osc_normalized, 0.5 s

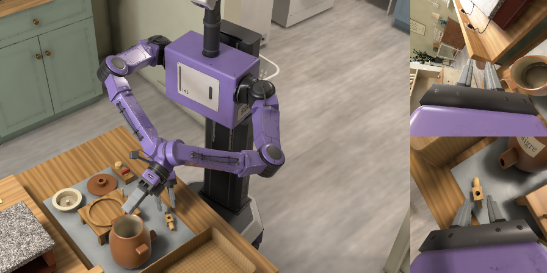R 517 164 68, 29 44 -85, 83 -55 0, 37. L 744 220 300, 90 -7 -43, -43 -34 -84, 28. Base. Camera 1444 995 1498, -60 -44 -66, -60 80 2

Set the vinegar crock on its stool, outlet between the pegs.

[0.000, 0.000, 0.000, 0.000, 0.000, 0.000, 0.20, -0.034, 0.026, -0.249, -0.330, 0.307, 0.364, 0.40, 0.000, 0.000, 0.000]
